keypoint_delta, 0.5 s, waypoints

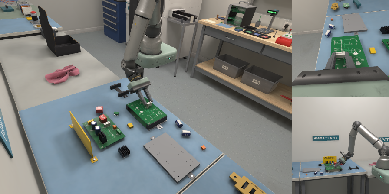R 50 569 738, 51 58 -64, -79 0 -62, 27. Base. Camera 1485, 4 59 81, 100 -7 0

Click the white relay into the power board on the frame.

R499506500481498484522498516 B500500500
